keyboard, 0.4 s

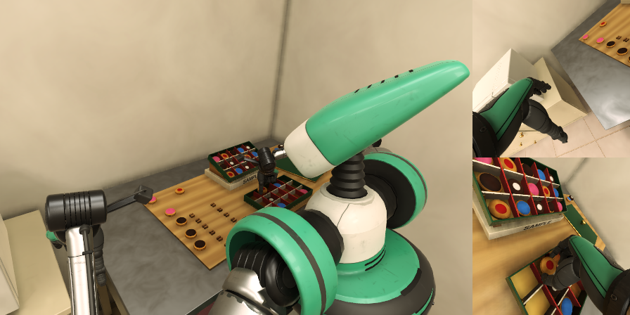R 147 634 979, 0 100 0, 28 0 96, 24, tips 15 20 125, 15 73 125, 7 44 68, -10 42 60, -21 40 54. L -261 442 394, 0 100 0, 65 0 -76, 96, tips 15 12 123, 21 -106 124, 4 -106 125, -13 -107 122, -28 -104 102. Base. Camera 689, 3 45 89, 100 -6 0

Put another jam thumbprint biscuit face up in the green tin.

R> z5 thumb 0 -4 0 index 0 3 0 middle 0 0 -1
